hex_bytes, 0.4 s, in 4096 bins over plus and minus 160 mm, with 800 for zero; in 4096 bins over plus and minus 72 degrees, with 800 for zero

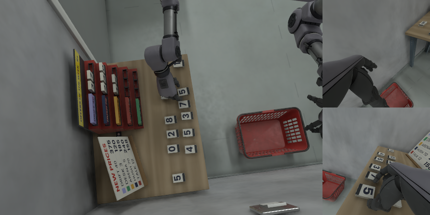R 72 1075 313, 40 91 5, 5 3 -100, 28, tips 15 16 125, 23 76 126, 5 43 74, -11 40 66, -27 38 59. L 549 915 185, -6 98 18, 3 -18 98, 96, tips 15 12 123, 26 -105 124, 5 -106 125, -16 -106 122, -40 -102 103. Base. Camera 1101, 0 98 22, 100 0 0

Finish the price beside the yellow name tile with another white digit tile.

7CA7F489B80C802804CDB8018608007FC7A6800800800800800800800800800800800800800800800800000800800800800800800800800800800800800800800800800800800
